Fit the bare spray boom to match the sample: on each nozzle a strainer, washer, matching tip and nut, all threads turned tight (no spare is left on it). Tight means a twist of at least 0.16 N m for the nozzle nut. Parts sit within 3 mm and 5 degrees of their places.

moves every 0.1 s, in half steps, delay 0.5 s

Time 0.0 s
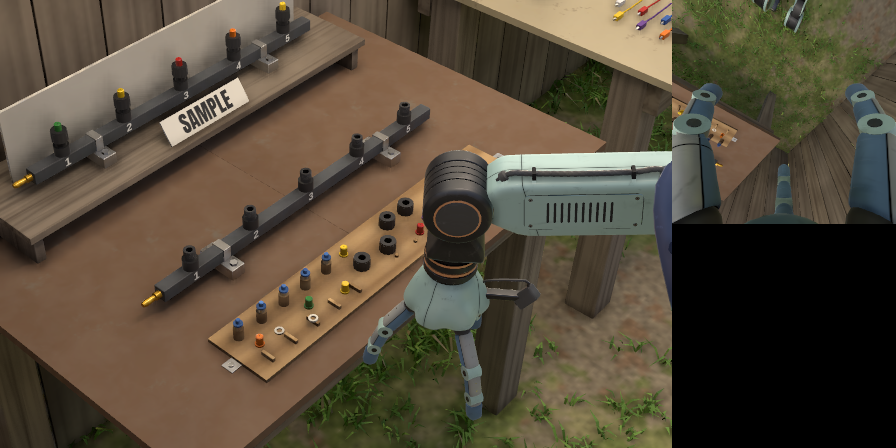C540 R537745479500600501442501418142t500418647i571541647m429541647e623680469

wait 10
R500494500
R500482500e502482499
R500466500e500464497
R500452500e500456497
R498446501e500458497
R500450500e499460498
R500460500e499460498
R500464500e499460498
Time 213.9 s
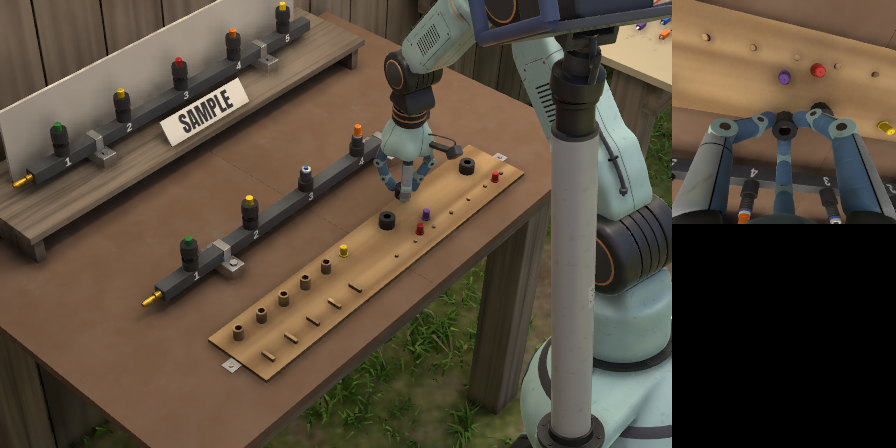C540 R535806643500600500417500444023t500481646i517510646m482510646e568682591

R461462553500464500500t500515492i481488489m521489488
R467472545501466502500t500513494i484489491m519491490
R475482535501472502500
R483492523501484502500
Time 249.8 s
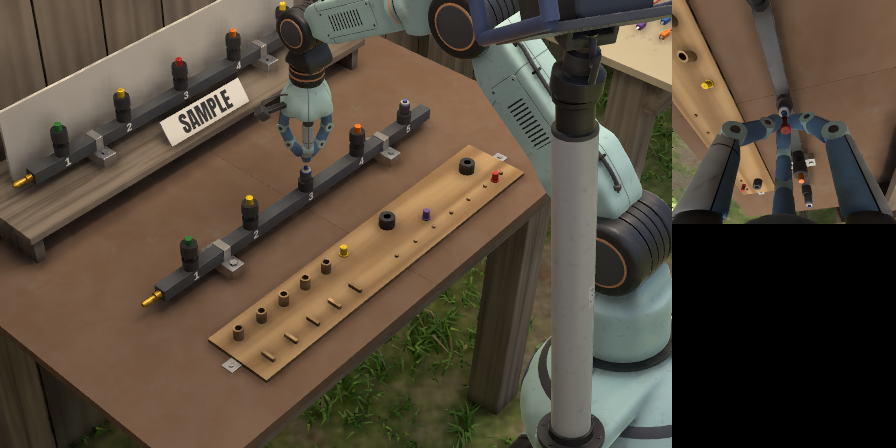C540 R493792642500600500490500600007t500489646i511507646m490505646e552692590

hold
Rt500507497i490494494m509495495
Rt500502499i496498498m503498498
Rt500499500i501501500m499501500
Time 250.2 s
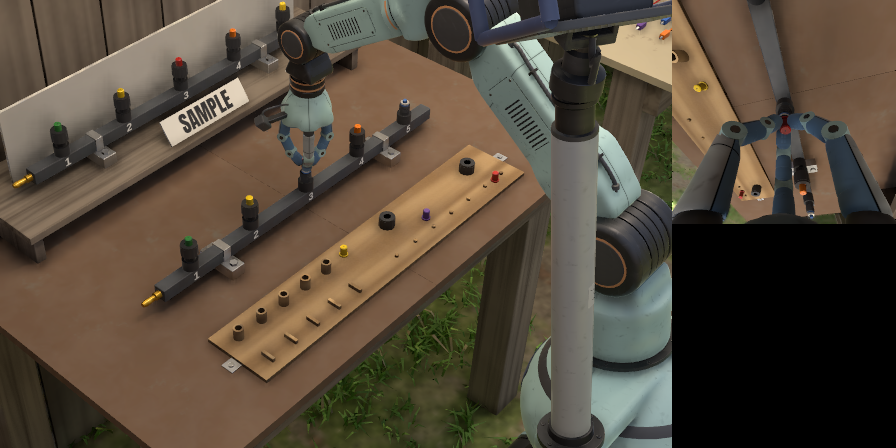C540 R493797643500600500490500600007t500489646i511507646m490505646e551694591

Rt500497500i503502500m497502500
Rt500495500i504502500m496502500
Rt500483500i514508500m486508500
Rt500486500i511506500m488507500
Ri507504500m491506500
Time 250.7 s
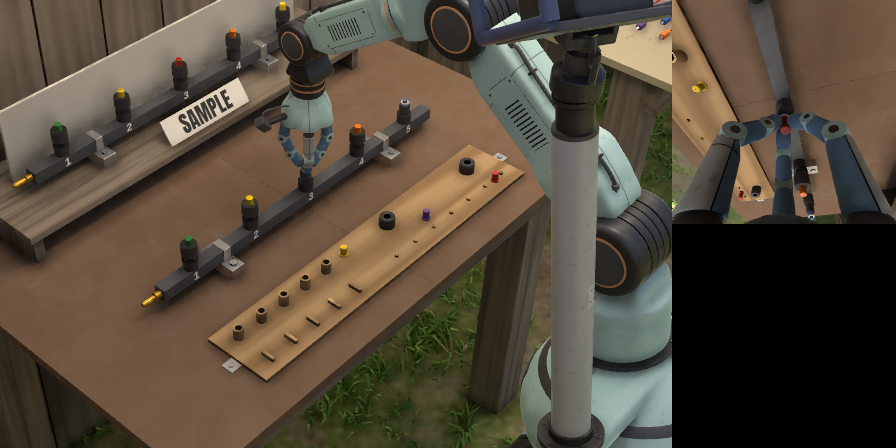C540 R493797643500600500490500600008t500489647i512507646m490505646e551694591

hold
hold
hold
R500494500
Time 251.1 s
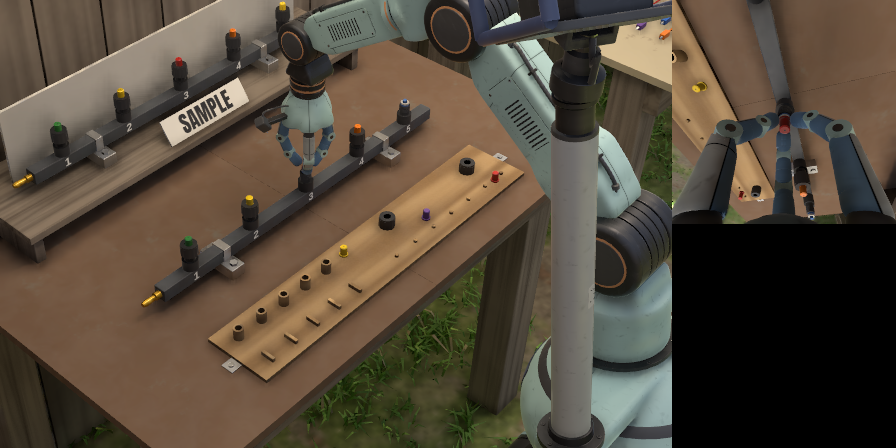C540 R493797643500600500490500600027t500478647i519511646m482510646e551694591

R502486499500498500500
R503476497500486500500
R510470496500472500500
R526474490500466500500
R545484484500466500500
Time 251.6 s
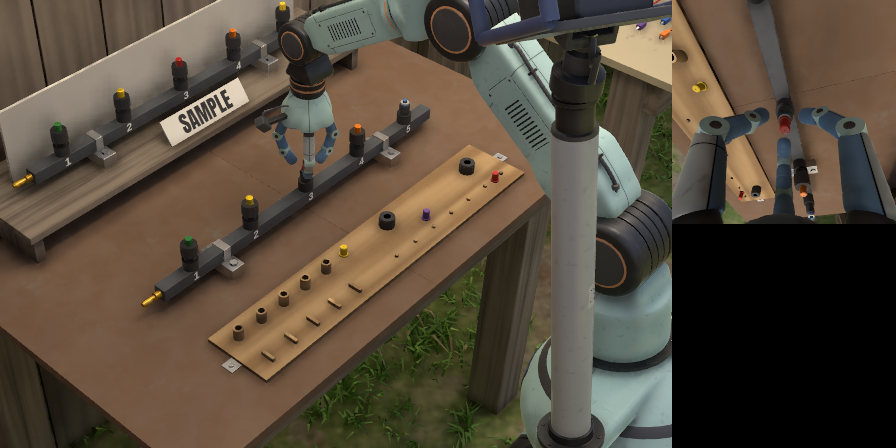C540 R493797643500600500490500600039t500472647i524514646m476514646e551694591

R565500477500466500500
R580516473502466499500
R587528469502466499500
R589536467499466498500
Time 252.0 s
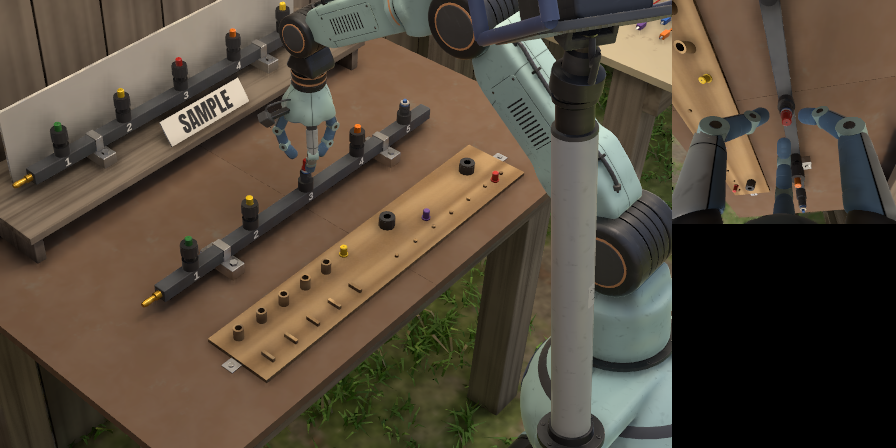C540 R495792642500600500477500597039t500472647i524514646m476514646e554690589

R581540471499466498500
R568542475500466500500
R551544482500468500500
R532542488499472498500
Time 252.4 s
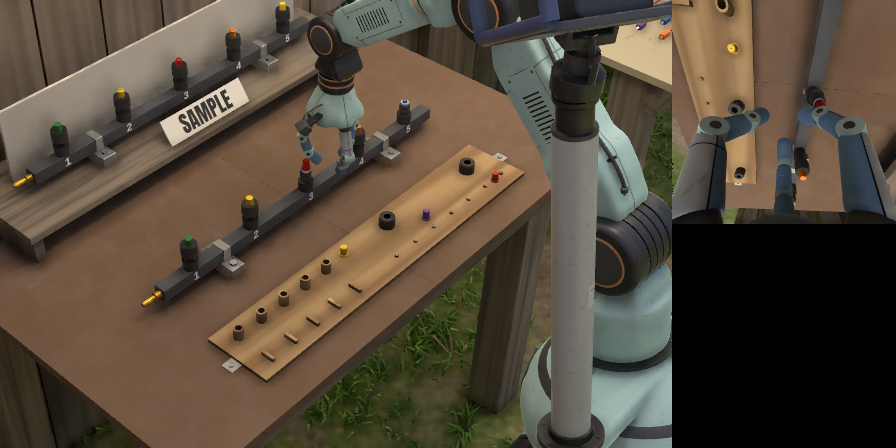C540 R510793636499600501452499588039t500472647i524514646m476514646e562681585

R516534494500482497500
R506522498
R502512499
hold
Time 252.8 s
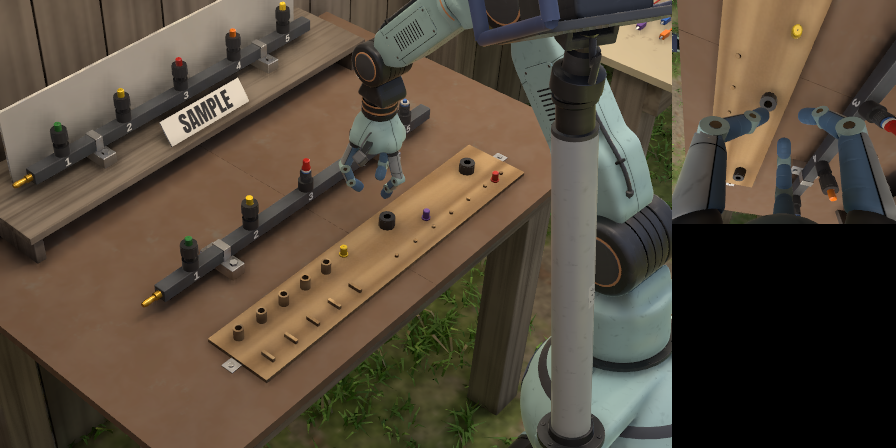C540 R526802630499600500431499573039t500472647i524514646m476514646e567678584

hold
hold
hold
R498512501
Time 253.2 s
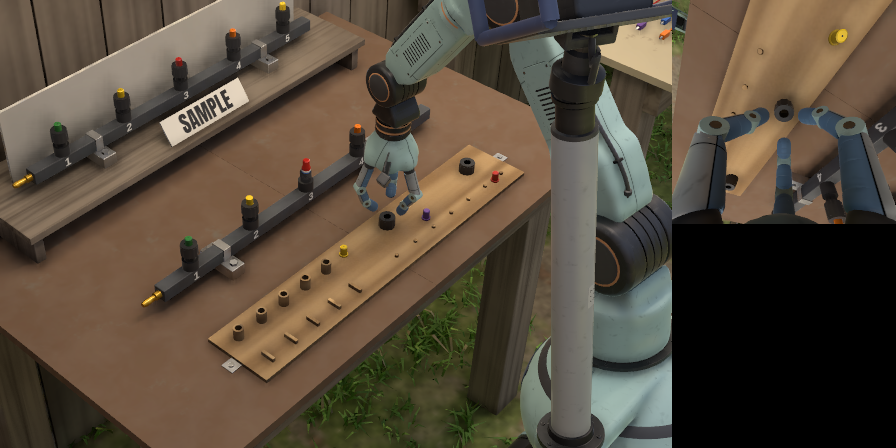C540 R529808629500600500424500565039t500472647i524514646m476514646e566679585

R498522501
R500532500
R500534500
R500528500
R500518500
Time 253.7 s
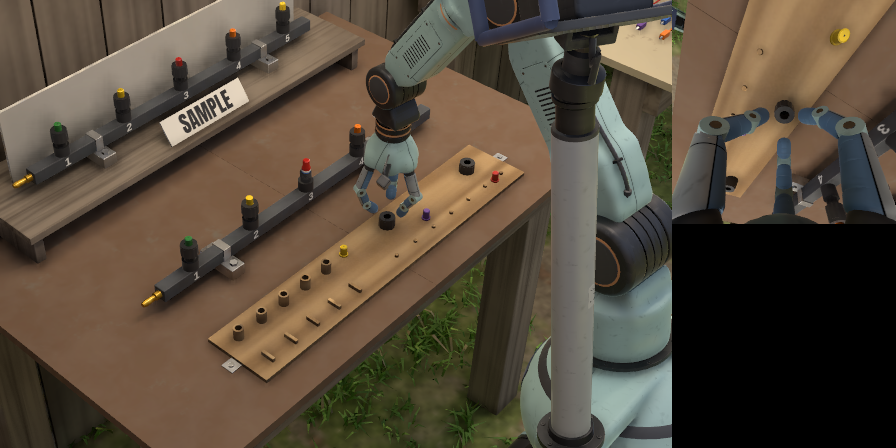C540 R529810629500600500424500565039t500472647i524514646m476514646e565680586

R500510500
hold
hold
hold
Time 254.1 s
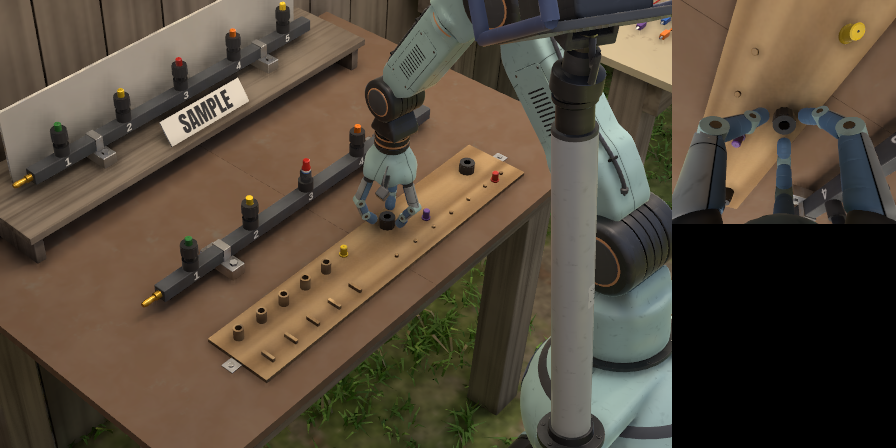C540 R529816629500600500424500565039t500472647i524514646m476514646e563683588

Rt500505500i497498500m504498500
hold
Rt500505500i497498500m504498500
Rt500505500i496498500m504498500
Rt500505500m504498500
Rt500505500i496498500m504497500
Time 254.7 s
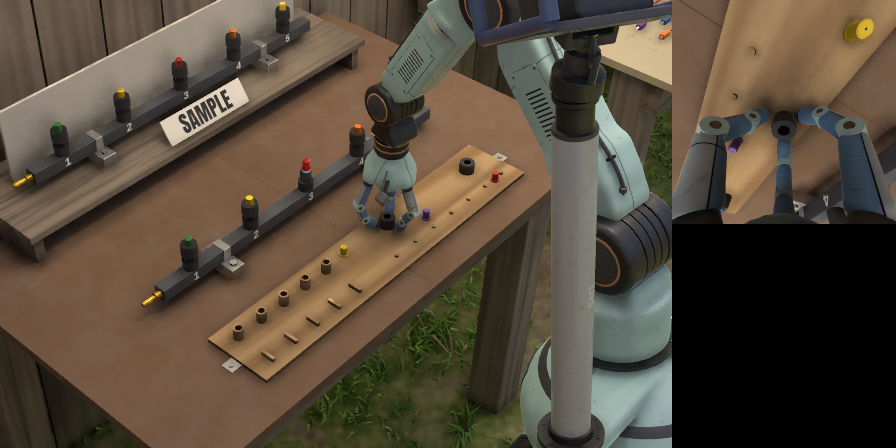C540 R529817629500600500424500565039t500472647i524514646m476514646e562684590

Rt500503498i496497498m505497498
Rt500511494i486491492m515491492
R500500500t500518490i477486486m524486485
Rt500521489i475486484m526485483
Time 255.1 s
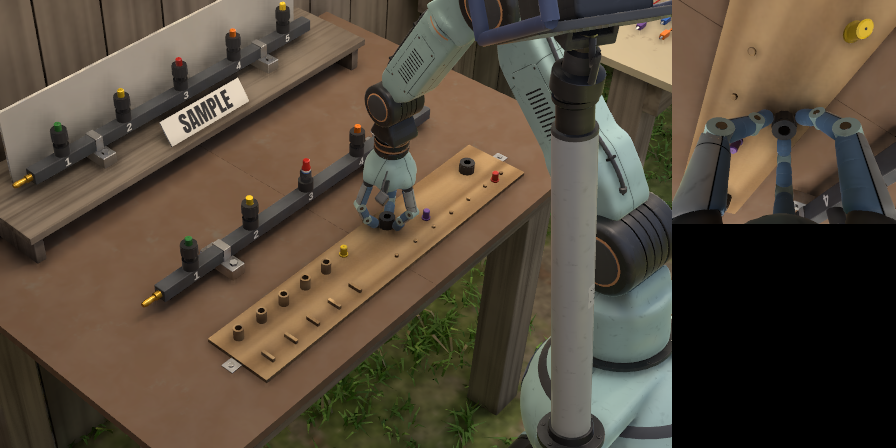C540 R529817629500600500424500565029t500478647i520512646m480512646e562684590

R500498500t500520490m525486484
R500496500t500519490
R500490500
R500486500
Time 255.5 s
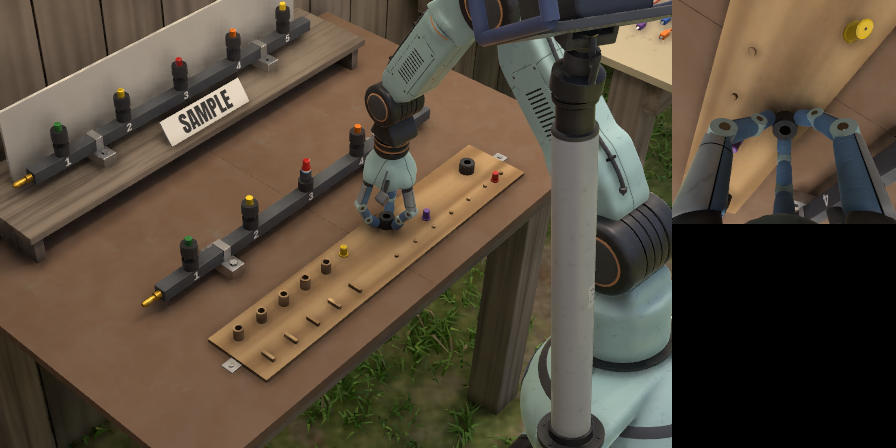C540 R529817629500600500424500565025t500481646i518510646m482510646e562684590

R498478501500492500500
R493468504500476500500
R478456509500466500500
R457446514500464500500
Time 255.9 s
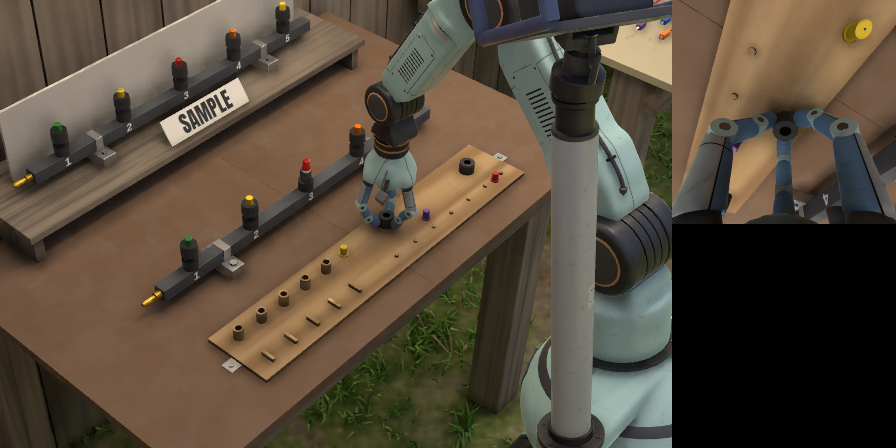C540 R529817629500600500424500565023t500482645i518510645m483510646e562684589

R441442520500462500500
R433446524500462500500
R427448526500462500500
R426452528498464501500
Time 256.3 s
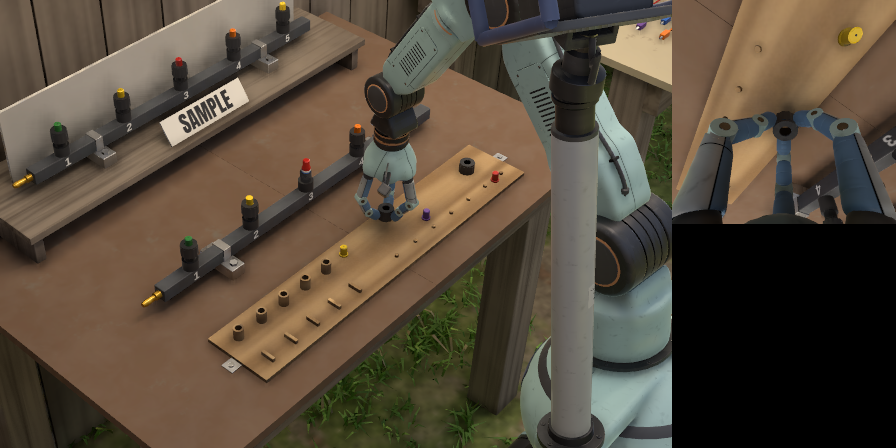C540 R528811630500600500417500556023t500482645i518510645m483510646e564681586

R427456526498464501500m526487484
R432460525500464500500
R439466522501464502500
R451476517501468502500
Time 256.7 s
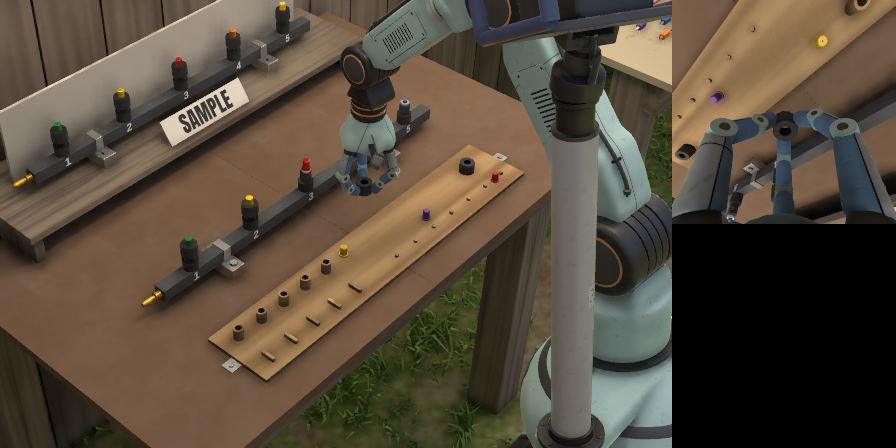C540 R515799634500600500405500531023t500482645i518510645m483510646e561682586

R465488512500476500500
R480498507500488500500
R490504504
R496504501
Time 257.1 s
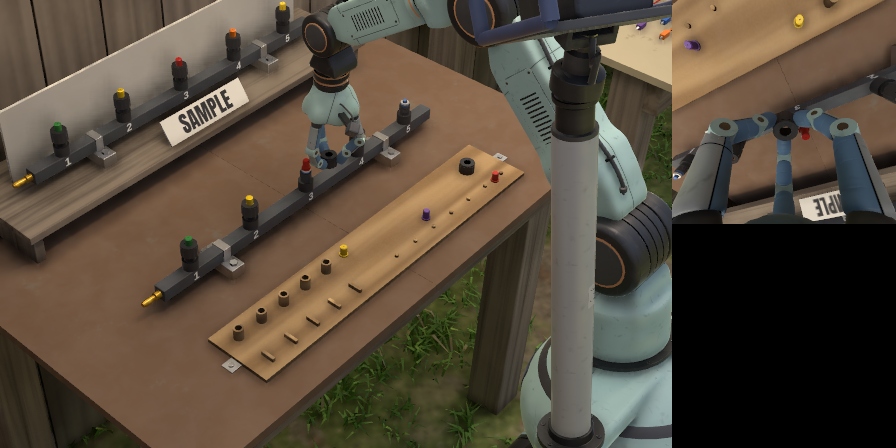C540 R500789640500600500400500504023t500482645i518510645m483510646e556688588

hold
R500502500
hold
hold
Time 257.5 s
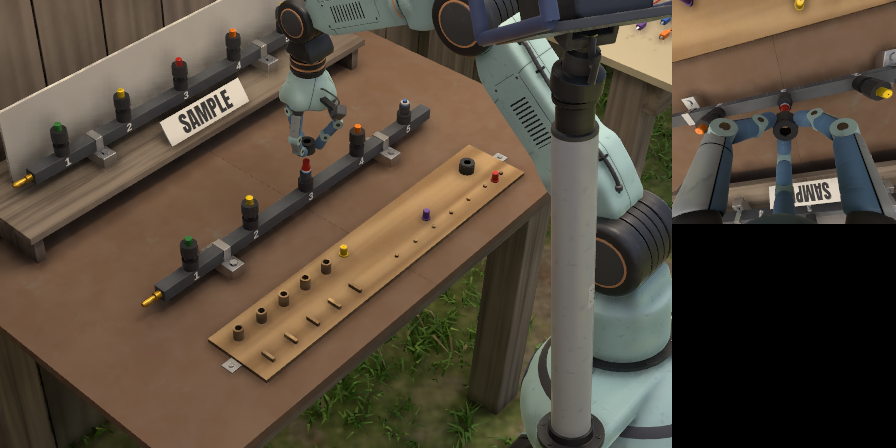C540 R493787643500600500401500489023t500482645i518510645m483510646e553691589

hold
hold
R501510502
R503522500
R503534500
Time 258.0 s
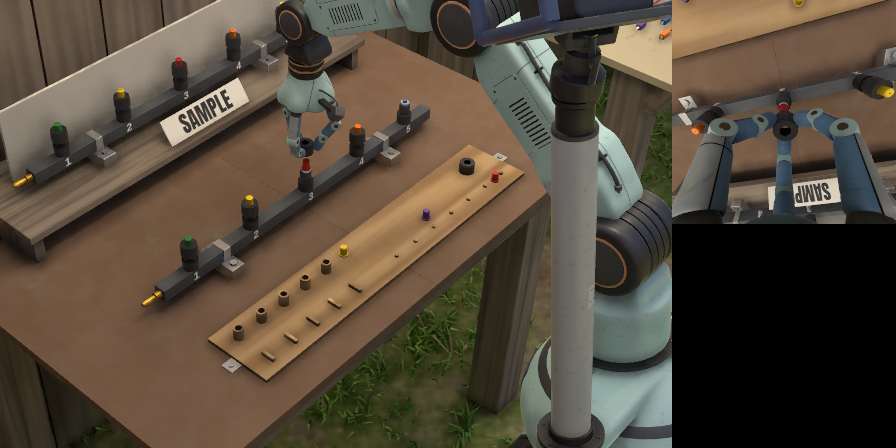C540 R493788643500600500401500490023t500482645i518510645m483510646e553691590

R503540500
R500536500
R500526500
R500518500t500518491i474487484m526488483
R500514500
R500510500
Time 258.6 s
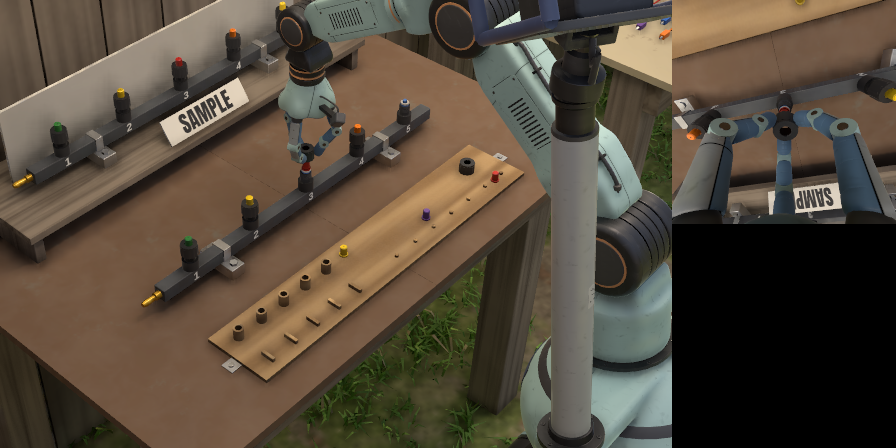C540 R493793643500600500401500490023t500482645i518510645m483510646e551693591

hold
hold
R500504500500542500500
R499504498500584500500
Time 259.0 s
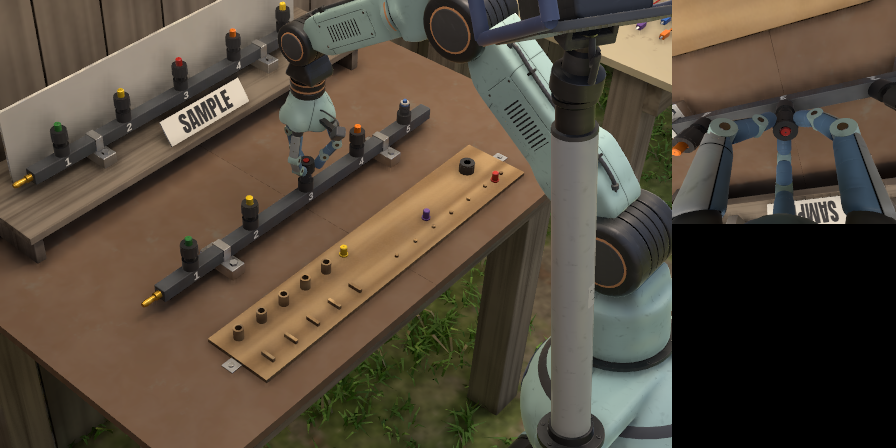C540 R493799643500600500401500490023t500482645i518511645m483511646e550695592

R500504497499600498500
R500500497499602498500
R500500497500602500500
R500500497500602500500
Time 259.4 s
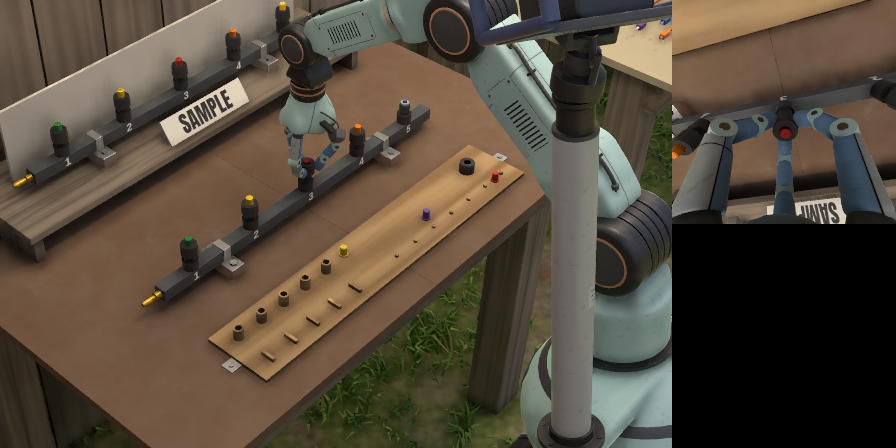C540 R493799643500600500400500493023t500482645i518510645m484511645e550695592

R499502498500604500500
R499502498500602500500m525486484
R499500498500602500500
R497500500500602500500
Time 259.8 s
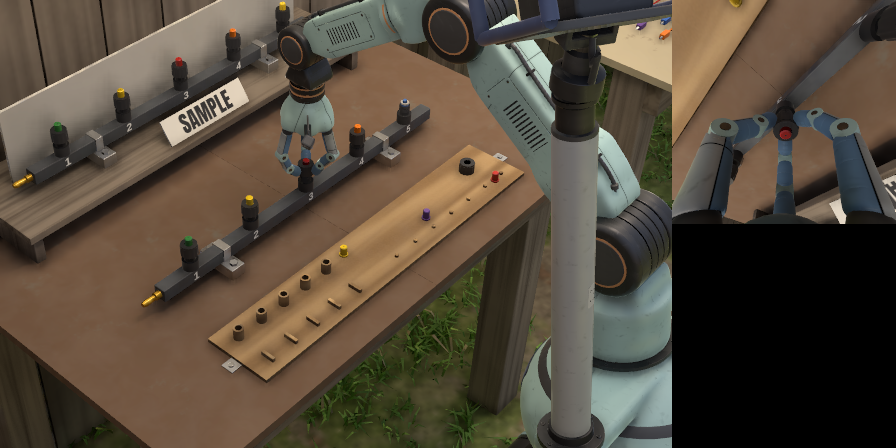C540 R493799643500600500416500555023t500482645i518510646m483511645e550695592

R497500500500600500500
R498500501500600500500
R498502501500602500500
R498500501500604500500
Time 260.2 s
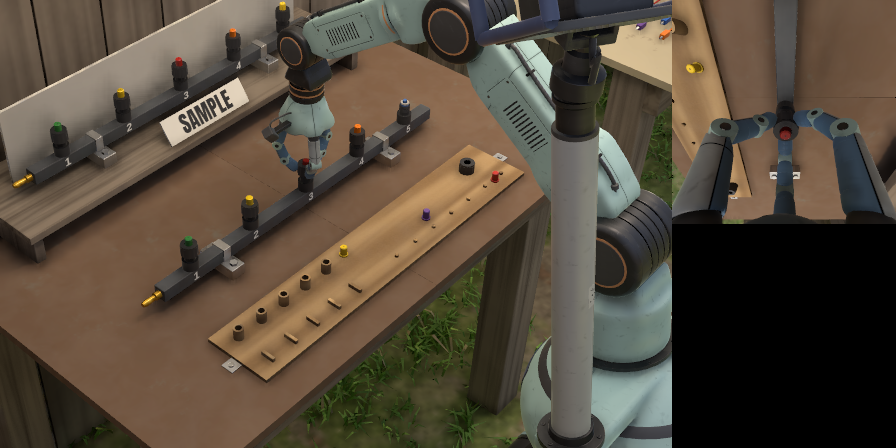C540 R493800642500600500486500599023t500482645i518510646m484511645e550695592

R498500501500602500500
R500502503500602500500
R500502503500602500500
R500500503499602498500
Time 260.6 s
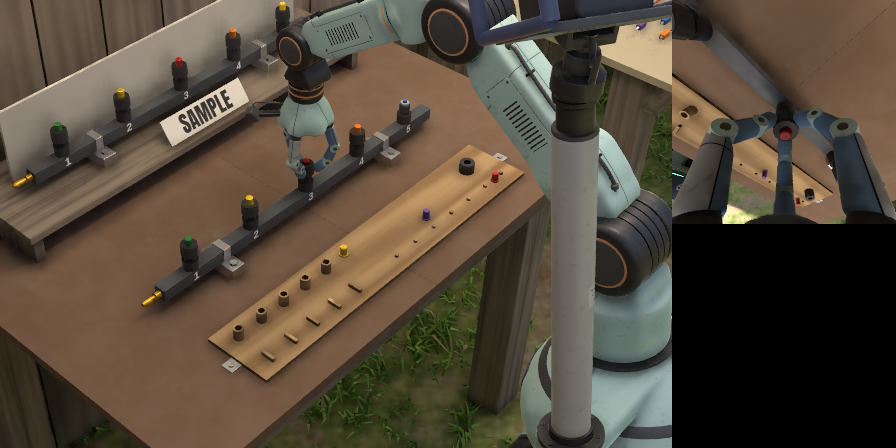C540 R493800642500600500558500581023t500482645i518510646m483511645e550695592

R500500503499602498500i473488484
R501502502500596500500
R501500502500558500500
R501500502500522500500
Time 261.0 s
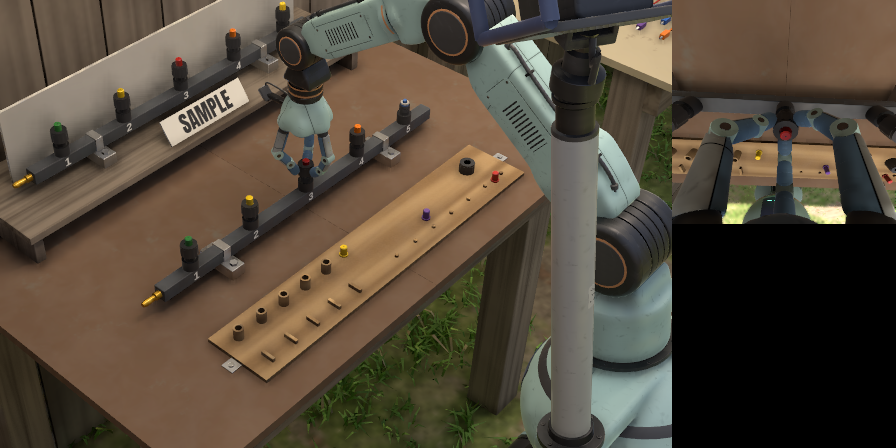C540 R492800642500600500598500519023t500482645i518510646m483511645e550695592

hold
hold
Rt500513494i480490489m520490489
R500500500500496500500t500504498i493496497m507496497
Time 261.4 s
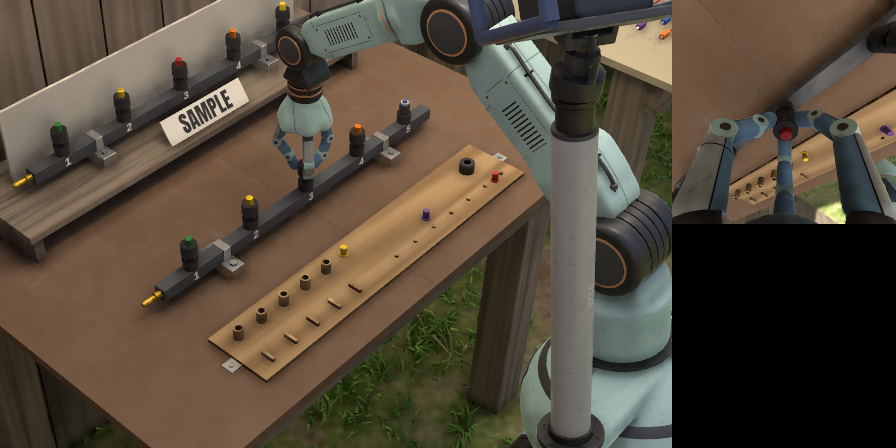C540 R492800643500600500590500456023t500482645i518511645m483511645e550695592

R500500500500492500500t500499500i501500500m499500500
R502502499500482500500t500497500i503502500m498502500
R502502499500450500500t500497500m498502500
R500500500500414500500i502501500
R500500500500398500500i501500500m500501500
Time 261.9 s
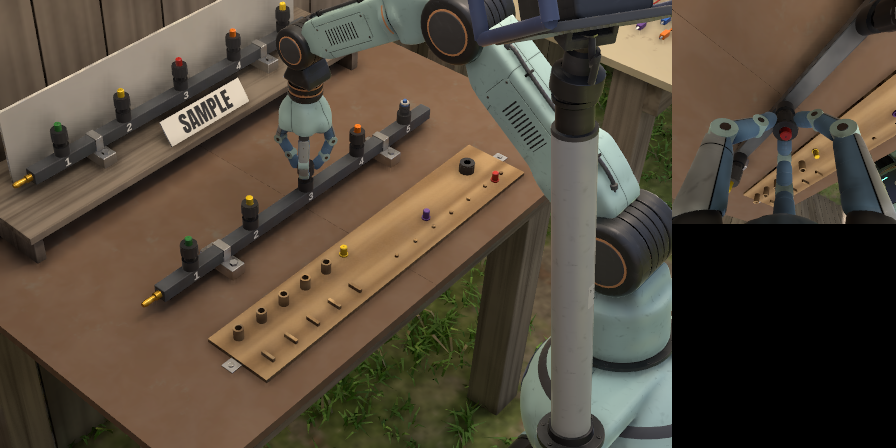C540 R492800643500600500585500448023t500482645i517511646m482511646e550695592

R503500500500396500500
R503500500500396500500t500498500m499500500
R502500499500396500500t500497500i501500500
R502500499500396500500
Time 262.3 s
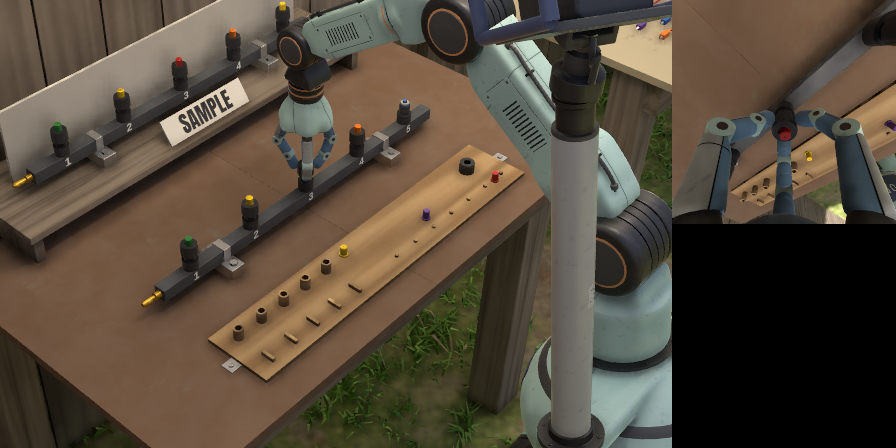C540 R493800643500600500596500473030t500478646i520513646m480512646e550695592

R500500500501396502500i501500501
R500500500501394502500t500499501i501500501m499500501
R500500500500394500500
R500500500500394500500i501500500
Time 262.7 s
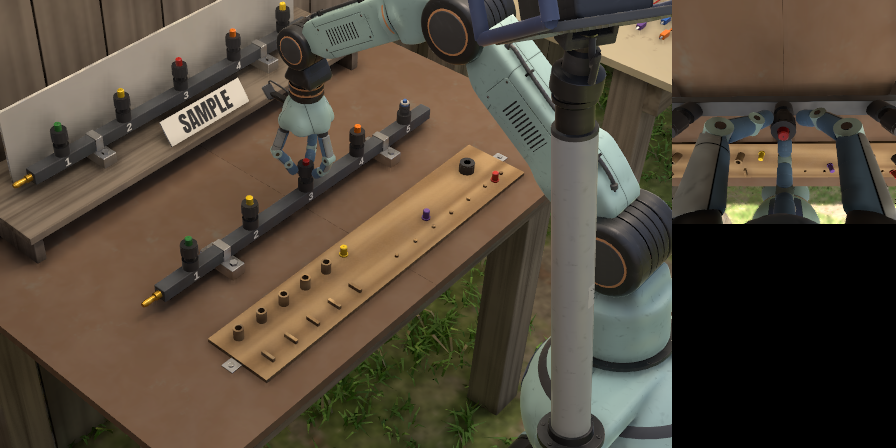C540 R493800643500600500587500549032t500477646i520513646m479513646e550695592

R500500500500396500500
R500500500500394500500
R500500500500396500500
R500500500500396500500
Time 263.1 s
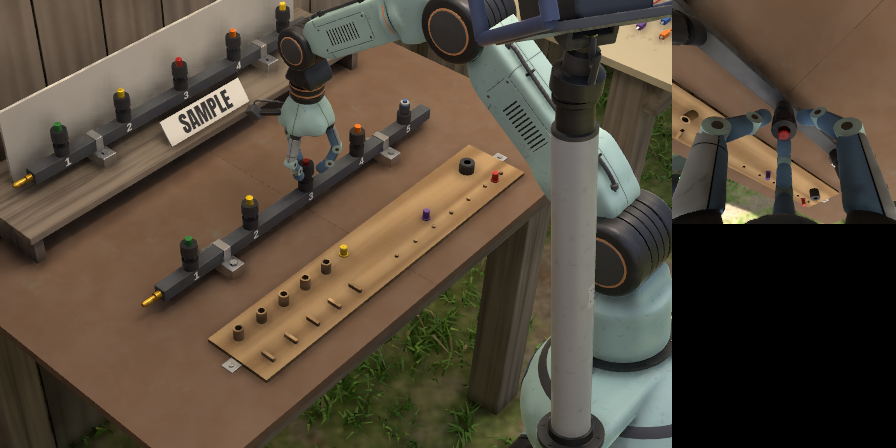C540 R493800643500600500528500596034t500475646i522513647m478513646e550695592

R500500500501394502500
R500500500501396502500
R500500500500396500500
R500500500500396500500
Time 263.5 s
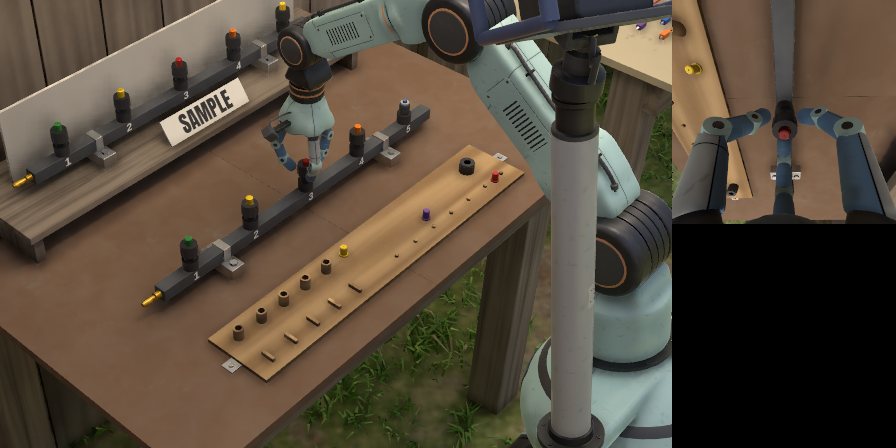C540 R493800643500600500452500588035t500474647i522513646m478513647e550695592

R500500500500394500500
R500500500502396499500
R500500500503394500500
R500500500501396502500
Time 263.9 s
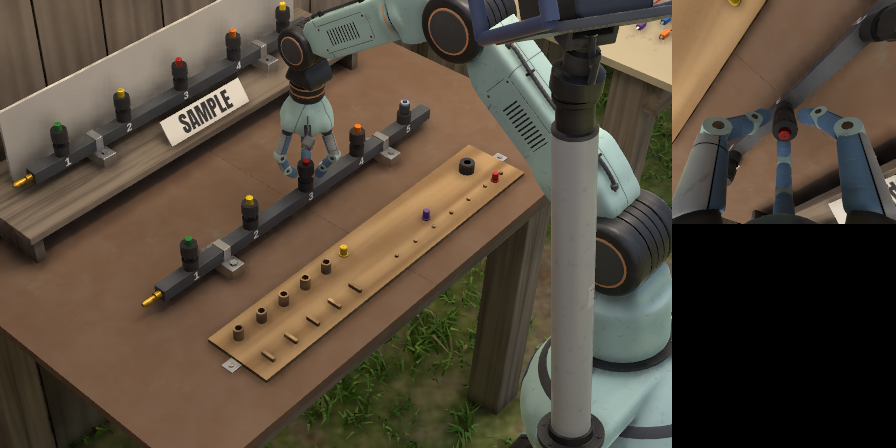C540 R493800643500600500404500528035t500474647i523513646m478513647e550695592

R500500500500394500500
R500500500500396500500
R499500498500396500500
R500500500500396500500
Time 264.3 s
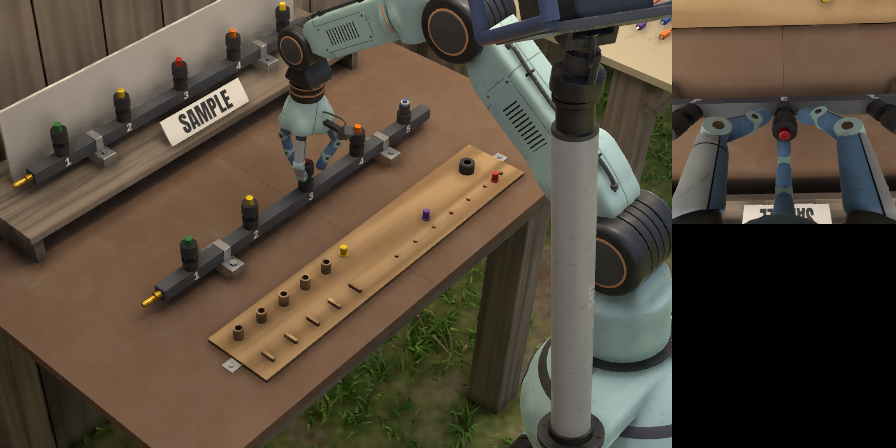C540 R493800643500600500412500453035t500474647i523513646m478513647e550695592

R500500500500394500500
R500500500501396502500
R500500500501402502500
R500500500500438500500
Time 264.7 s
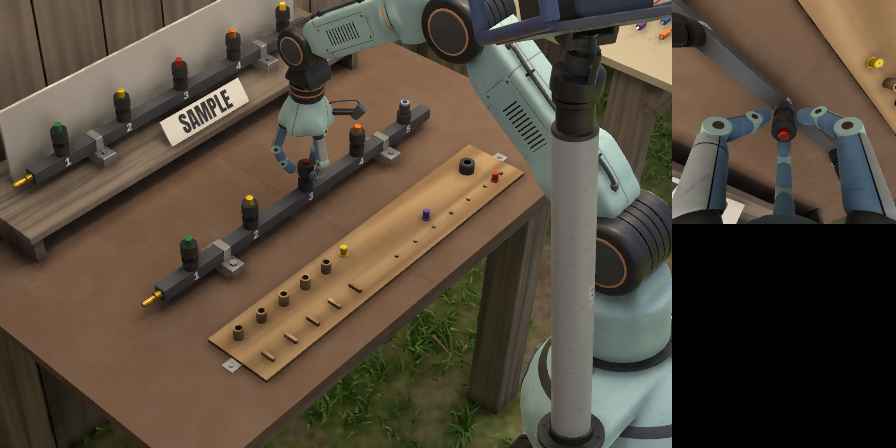C540 R493800643500600500471500404035t500474647i523513646m478513647e550695592

R500500500500476500500
hold
hold
R500500500500502500500t500505500i496498500m505497500
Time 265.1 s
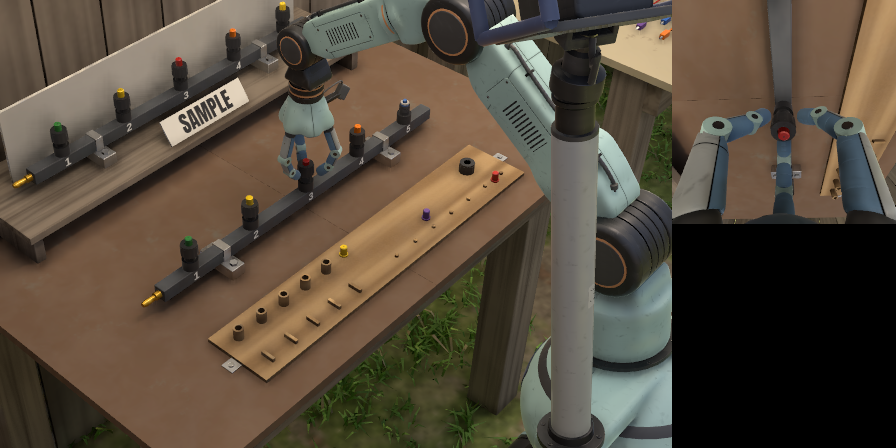C540 R493800643500600500546500411035t500474647i523513646m478513647e550695592

R500500500500504500500
R500500500500506500500t500505500i496498500m505497500
R500500500500508500500t500501500i496498500m505497500
R500500500500510500500i496498500m501500499
